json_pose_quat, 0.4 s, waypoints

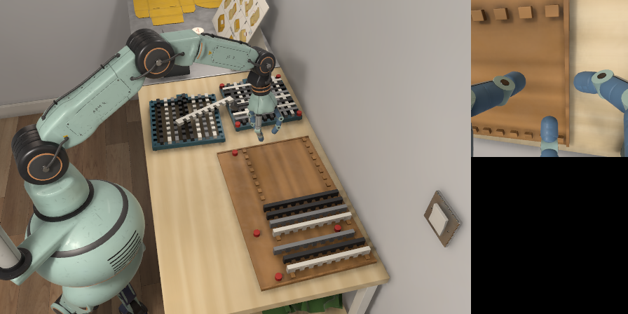R -362 -561 82, -16 9 -98, 21 -97 -12, 51, tips 0 -33 147, 29 17 146, -29 16 147. Base. Camera -852 399 1073, 37 -59 -72, -85 -53 0
{"arm": {"position": [-0.362, -0.561, 0.082], "rotation": [0.054, -0.989, -0.111, 0.076], "gripper": 0.051, "thumb": [0.000, -0.033, 0.147], "index": [0.029, 0.017, 0.146], "middle": [-0.029, 0.016, 0.147]}, "base": [0.000, 0.000, 0.000]}

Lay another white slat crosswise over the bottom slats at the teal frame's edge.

{"arm": {"position": [-0.311, -0.565, 0.083], "rotation": [0.031, -0.991, 0.109, 0.069], "middle": [-0.029, 0.017, 0.147]}, "base": [0.000, 0.000, 0.001]}
